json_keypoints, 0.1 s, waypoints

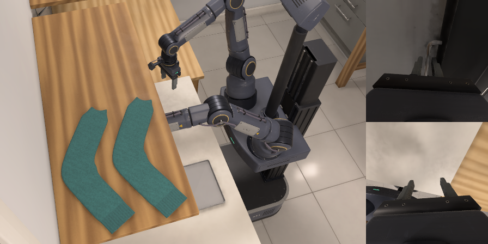R 407 -215 172, 0 1 -100, 35 -94 -1, 69. L 845 120 257, 91 0 -41, -41 -1 -91, 23. Base. Camera 724 866 1466, -20 -54 -82, -95 30 3
{"right": {"points": [406.5, -216.0, 292.3, 391.4, -173.5, 172.6, 422.0, -256.6, 172.0]}, "left": {"points": [735.3, 119.5, 305.4, 836.1, 119.8, 236.9, 853.7, 120.1, 276.5]}, "base": [0.0, 0.0, 0.000]}

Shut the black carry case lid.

{"right": {"points": [405.9, -216.3, 292.1, 390.3, -174.1, 172.3, 421.7, -256.9, 171.8]}, "left": {"points": [738.6, 119.4, 304.7, 839.1, 119.6, 235.6, 856.9, 119.9, 275.1]}, "base": [0.0, -0.3, 0.000]}
